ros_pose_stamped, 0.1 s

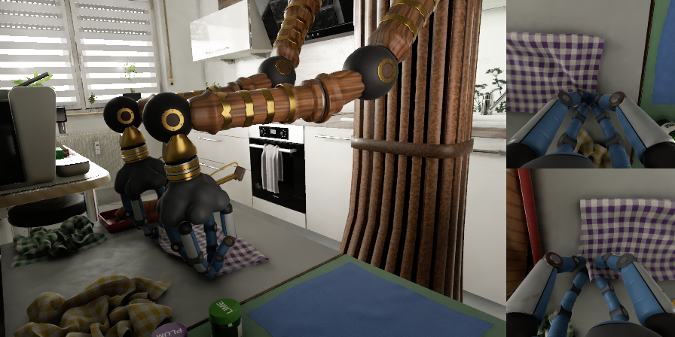R 727 -161 787, -17 0 -99, 70 70 -12, 30, tips 0 -25 179, 25 0 179, 0 24 179, -24 0 179. L 728 94 788, -18 0 -98, -69 71 13, 3, tips 0 10 179, 13 1 180, 0 -13 180, -14 1 180. Base. Camera 1007 630 1100, -58 -79 -22, -80 60 -5
right_pose: {position: {x: 0.7270, y: -0.1606, z: 0.7869}, orientation: {x: -0.385, y: -0.919, z: 0.032, w: 0.080}}
right_gripper: {position: 0.0303}
right_thumb: {thumb_x: 0.0000, thumb_y: -0.0255, thumb_z: 0.1790}
right_index: {index_x: 0.0248, index_y: -0.0002, index_z: 0.1790}
right_middle: {middle_x: 0.0000, middle_y: 0.0244, middle_z: 0.1789}
right_ring: {ring_x: -0.0239, ring_y: -0.0004, ring_z: 0.1786}
left_pose: {position: {x: 0.7283, y: 0.0937, z: 0.7879}, orientation: {x: 0.378, y: -0.922, z: -0.036, w: 0.081}}
left_gripper: {position: 0.0035}
left_thumb: {thumb_x: 0.0000, thumb_y: 0.0104, thumb_z: 0.1787}
left_index: {index_x: 0.0132, index_y: 0.0009, index_z: 0.1803}
left_middle: {middle_x: 0.0001, middle_y: -0.0127, middle_z: 0.1803}
left_ring: {ring_x: -0.0136, ring_y: 0.0010, ring_z: 0.1803}
base: {forward: 0.0000, left: 0.0000, turn_left: 0.000}

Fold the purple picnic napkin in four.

right_pose: {position: {x: 0.7285, y: -0.1608, z: 0.7887}, orientation: {x: -0.385, y: -0.919, z: 0.031, w: 0.079}}
right_gripper: {position: 0.0371}
right_thumb: {thumb_x: 0.0000, thumb_y: -0.0292, thumb_z: 0.1790}
right_index: {index_x: 0.0295, index_y: -0.0001, index_z: 0.1789}
right_middle: {middle_x: 0.0000, middle_y: 0.0296, middle_z: 0.1789}
right_ring: {ring_x: -0.0296, ring_y: -0.0004, ring_z: 0.1786}
left_pose: {position: {x: 0.7296, y: 0.0933, z: 0.7895}, orientation: {x: 0.377, y: -0.922, z: -0.036, w: 0.081}}
left_gripper: {position: 0.0070}
left_thumb: {thumb_x: 0.0000, thumb_y: 0.0139, thumb_z: 0.1787}
left_index: {index_x: 0.0143, index_y: -0.0002, index_z: 0.1771}
left_middle: {middle_x: -0.0004, middle_y: -0.0143, middle_z: 0.1761}
left_ring: {ring_x: -0.0136, ring_y: -0.0006, ring_z: 0.1771}
base: {forward: -0.0001, left: 0.0000, turn_left: 0.000}
